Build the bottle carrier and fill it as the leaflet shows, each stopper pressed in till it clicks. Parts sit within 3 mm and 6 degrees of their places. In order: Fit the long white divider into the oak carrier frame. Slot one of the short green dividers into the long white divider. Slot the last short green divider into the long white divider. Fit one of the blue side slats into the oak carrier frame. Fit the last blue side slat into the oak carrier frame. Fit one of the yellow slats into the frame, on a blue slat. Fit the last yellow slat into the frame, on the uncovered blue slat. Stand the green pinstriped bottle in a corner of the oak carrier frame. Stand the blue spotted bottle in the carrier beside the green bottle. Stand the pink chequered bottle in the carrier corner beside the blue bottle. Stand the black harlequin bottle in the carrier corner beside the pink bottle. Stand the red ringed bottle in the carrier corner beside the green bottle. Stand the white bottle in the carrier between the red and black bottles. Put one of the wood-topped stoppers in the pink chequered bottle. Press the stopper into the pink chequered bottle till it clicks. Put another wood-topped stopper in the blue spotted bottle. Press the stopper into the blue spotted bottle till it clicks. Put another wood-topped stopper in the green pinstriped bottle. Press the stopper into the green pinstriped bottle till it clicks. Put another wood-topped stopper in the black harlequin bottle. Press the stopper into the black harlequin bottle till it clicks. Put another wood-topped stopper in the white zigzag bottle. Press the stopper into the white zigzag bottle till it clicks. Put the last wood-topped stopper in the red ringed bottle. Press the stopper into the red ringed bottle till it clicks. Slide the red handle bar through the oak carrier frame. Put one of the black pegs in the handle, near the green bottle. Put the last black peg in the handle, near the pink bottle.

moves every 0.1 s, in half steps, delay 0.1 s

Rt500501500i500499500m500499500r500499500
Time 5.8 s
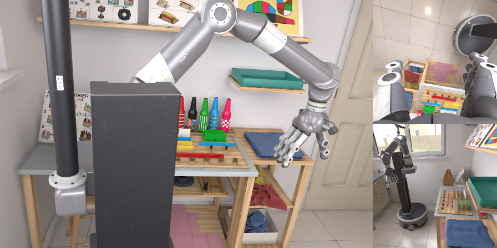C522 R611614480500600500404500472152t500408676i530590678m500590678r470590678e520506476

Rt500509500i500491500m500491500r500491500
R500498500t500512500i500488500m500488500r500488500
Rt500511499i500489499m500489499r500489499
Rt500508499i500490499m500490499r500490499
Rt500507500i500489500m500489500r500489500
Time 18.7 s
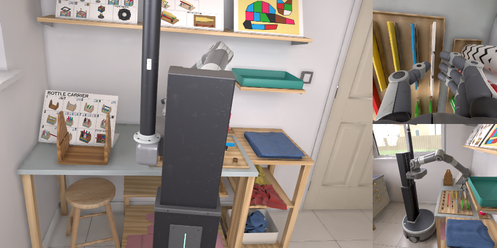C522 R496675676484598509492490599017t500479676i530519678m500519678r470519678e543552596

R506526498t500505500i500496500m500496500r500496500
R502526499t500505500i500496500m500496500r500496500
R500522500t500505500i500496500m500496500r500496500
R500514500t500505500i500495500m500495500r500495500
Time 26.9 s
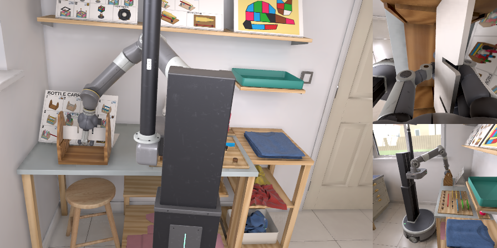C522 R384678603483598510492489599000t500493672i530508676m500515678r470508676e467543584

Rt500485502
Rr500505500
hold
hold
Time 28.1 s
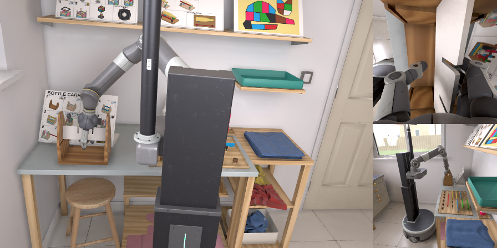C522 R384678603483598510492489599036t500469676i530528678m500529678r470528678e467543584

R502494499
R499492496503500500500
R501490494506500501500
R501486492506500501500
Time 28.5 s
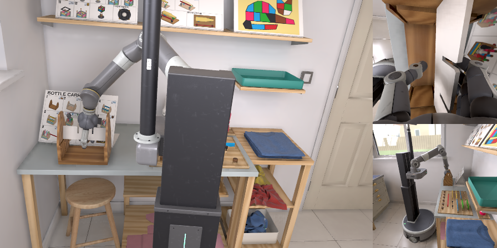C522 R384677602483598512492487599036t500469676i530528678m500529678r470528678e467541583

R503482490507500500500
R503480490508500501500
R500478490508500501500
R501478494507500500500
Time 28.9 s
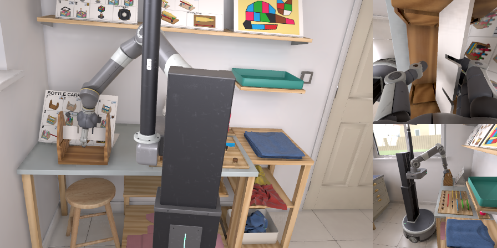C522 R385673600482597517492481598036t500469676i530528678m500529678r470528678e465535578

R500478497
R501478502
R500478503494500499500
R500476503492500499500
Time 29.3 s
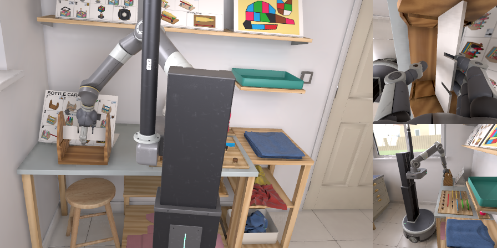C522 R385668600482596520492478597036t500469676i530529678m500529678r470528678e465530575

R501478504492500499500
R500478503492500499500
R498478501492500499500
R501482502494500499500
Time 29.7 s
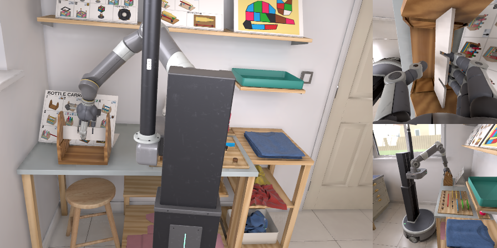C522 R385663600483598514492484598036t500469676i530529678m500529678r470528678e469530578

R501488502494500499500
R500492500
hold
R500500500
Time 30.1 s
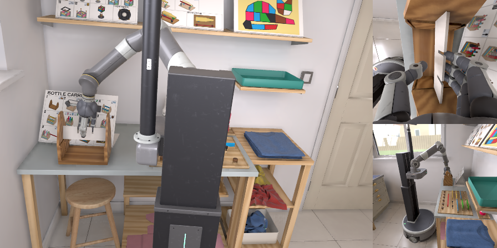C522 R385660601484598510492488599036t500469676i530529678m500529678r470529678e472530580

hold
hold
R500500503498500501500t500505500i500495500m500495500r500495500
R500498503
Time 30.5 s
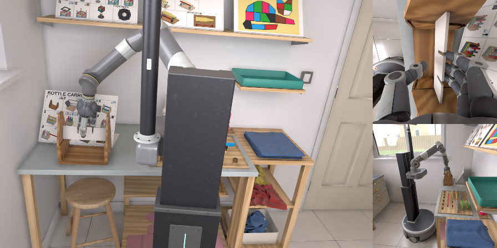C522 R385660601484598510492488599036t500469676i530529678m500529678r470529678e472530580

R501498504500500503500t500505500m500495500
R502498506500498503500t500505500i500495500m500495500r500495500
R502500506497498502500t500505500i500495500m500495500r500495500
R502500506t500505500i500495500m500495500r500495500
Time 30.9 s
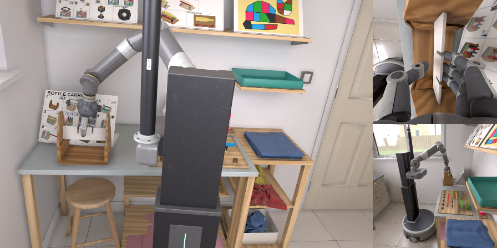C522 R385660602482598509491489599026t500474676i530524678m500524678r470524678e473531581

R502500506500500503500t500505500i500495500m500495500r500495500
R501498504500498503500t500505500i500495500m500495500r500495500
Rt500505500i500495500m500495500r500495500
R500498503t500505500i500495500m500494500r500495500
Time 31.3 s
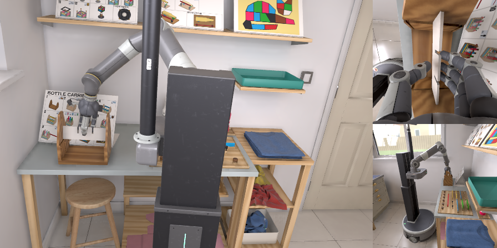C522 R385660603480598508491490599015t500480676i530518678m500518678r470518678e475531582

Rt500505500i500495500m500494500r500495500
Rt500505500i500495500m500494500r500495500
Rt500505500i500494500m500497500r500495500
Rt500501500i500494500m500500499r500499500
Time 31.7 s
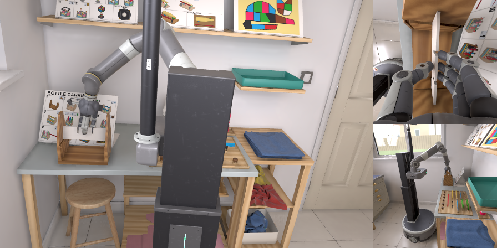C522 R385660603480598508490490599004t500485676i530513678m500513679r470513678e475532582

Rt500511495i500494497m500493497r500494497
Rt500522488i500489494m500487494r500489494
Rt500530482i500485491m500482492r500484492
Rt500529483i500485493
